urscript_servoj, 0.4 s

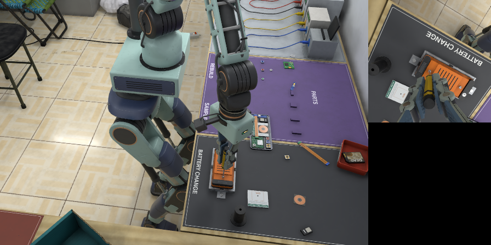R joints 46 23 -10 118 6 40 -106, 267 -343 108, 0 1 -100, -70 71 1, 13. Torso joints 348. Base. Camera 246 -943 856, -11 69 -72, 99 15 0
servoj([0.8114, 0.4066, -0.1806, 2.0606, 0.1111, 0.6904, -1.8430])
rq_move(230)
set_torso([0.348])
set_base([0.000, 0.000, 0.0000])

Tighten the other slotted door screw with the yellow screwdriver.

servoj([0.6181, 0.4325, -0.4062, 2.0625, 0.2527, 0.7004, -1.0735])
rq_move(255)
set_base([0.000, 0.000, 0.0003])
